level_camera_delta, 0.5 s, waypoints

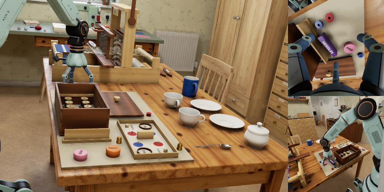R -253 458 1422, 4 100 -6, 53 3 85, 118, tips 0 -67 147, 58 33 146, -58 33 147. Base. Camera 524, 4 31 95, 99 -12 0

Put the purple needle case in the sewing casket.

R499522499500500500501t500500500i500500500m500500500 B500500500
